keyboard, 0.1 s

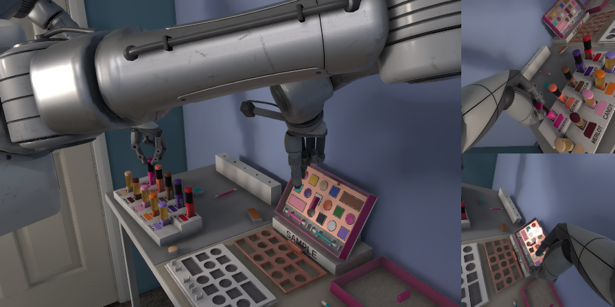R 126 362 726, 0 100 -1, 37 1 93, 14, tips 15 30 134, 17 72 136, 7 47 80, -11 43 71. L -254 494 1122, -1 100 1, -99 0 -16, 9, tips 16 -36 134, 26 -60 135, 6 -64 135, -11 -46 61. Camera 614, -1 39 92, 100 3 0

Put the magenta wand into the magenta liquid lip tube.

R> d1 x1 L> e2 x9
